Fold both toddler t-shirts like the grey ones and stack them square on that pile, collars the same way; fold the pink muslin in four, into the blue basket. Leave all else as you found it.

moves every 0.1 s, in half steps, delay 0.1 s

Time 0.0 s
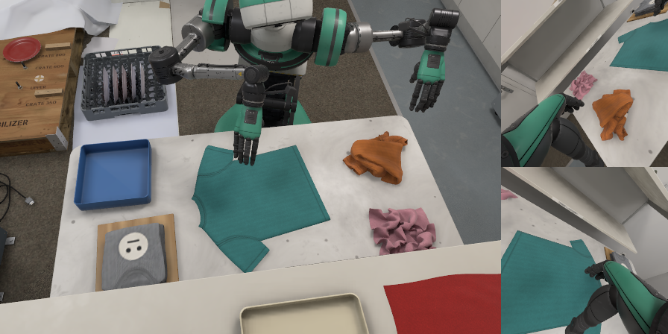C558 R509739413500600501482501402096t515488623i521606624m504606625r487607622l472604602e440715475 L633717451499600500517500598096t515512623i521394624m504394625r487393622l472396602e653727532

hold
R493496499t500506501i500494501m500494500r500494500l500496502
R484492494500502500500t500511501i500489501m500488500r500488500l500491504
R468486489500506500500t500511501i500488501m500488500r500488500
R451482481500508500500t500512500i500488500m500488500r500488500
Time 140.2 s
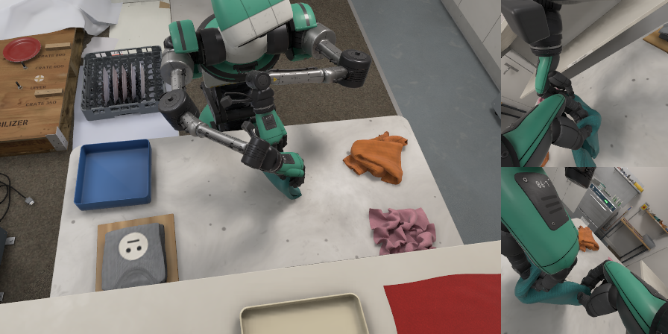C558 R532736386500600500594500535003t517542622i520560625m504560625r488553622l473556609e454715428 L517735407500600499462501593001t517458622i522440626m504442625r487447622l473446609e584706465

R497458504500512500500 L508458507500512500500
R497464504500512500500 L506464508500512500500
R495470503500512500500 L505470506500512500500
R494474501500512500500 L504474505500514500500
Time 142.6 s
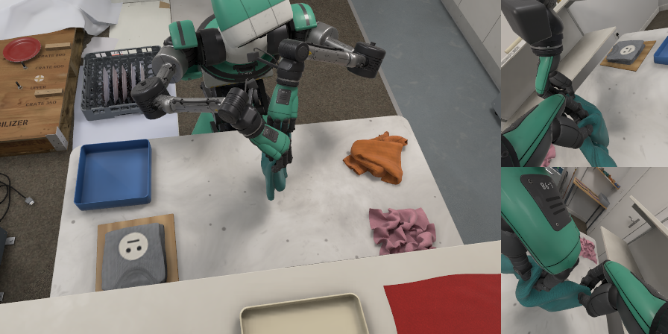C558 R522714385500600499597500475003t516542622i521559625m504560626r488553622l473556609e437704431 L523713411499600500522501598001t519458623i523440626m504444626r488449622l473448609e595704472

Li497521491
hold
hold
hold
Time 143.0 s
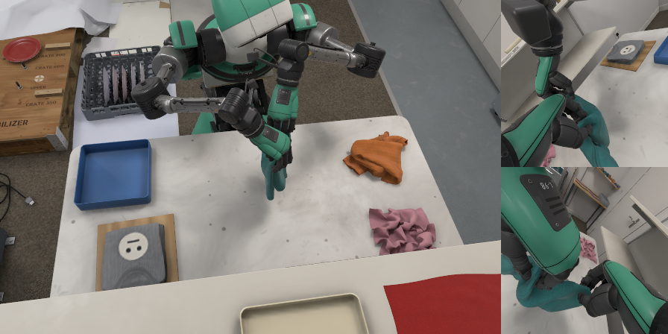C558 R522714385500600499597500475003t516542622i522559625m504560626r488553622l473555609e437704431 L522713411499600500522501598000t519458623i520440626m505444626r488450622l473448609e595704472

hold
hold
hold
hold
hold
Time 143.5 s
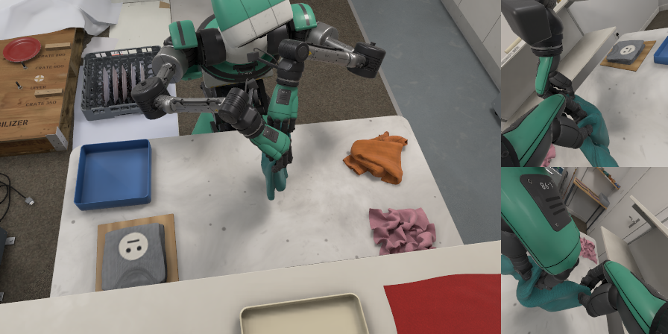C558 R522714385500600499597500475003t516542622i522559625m504560626r488553622l473555609e437704431 L522713411499600500522501598000t519458623i520440626m505444626r488450622l473448609e595704472

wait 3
R496494495500504500500 L503494496499504498500
R494492487501510497500 L506492488499510498500
R492494477501516497500 L507494477500516500500
R490498469500520500500 L509498467500520500500
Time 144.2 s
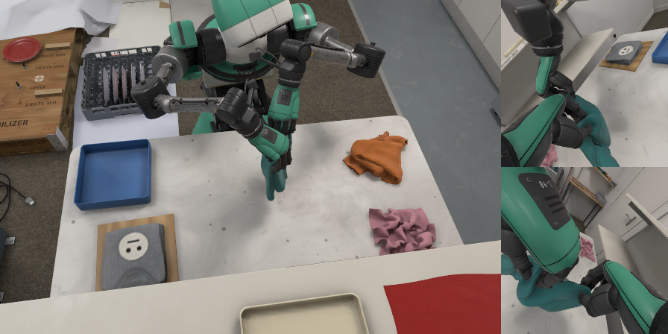C558 R521713383501600500595499470003t516542622i522559625m504560626r488553622l473555609e437704431 L523712410500600499527501596000t519458622i520440626m505444626r488450622l473448609e595704472

R491500467500524500500 L512500461500524500500
R490500465498528501500 L513502458498526501500
R491500467498528501500e500486504 L514502460498528501500
R490500469500526500500 L513500463500526500500
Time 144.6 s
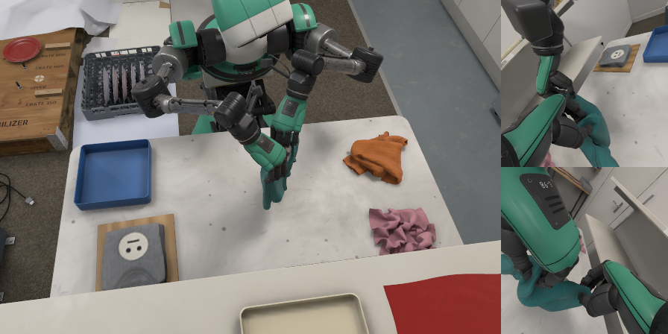C558 R519714376500600500588500453003t515542622i522559625m504560626r488553622l473555609e437703431 L526712401499600499544501590000t519458622i520440626m505444626r488450622l473448609e594707470

R489500472500526500500 L512502465500524500500
R491502476500526500500 L509504467500524500500t500474487
R490504478500524500500 L510504469500524500500
R490504483498524501500 L509504472498524501500
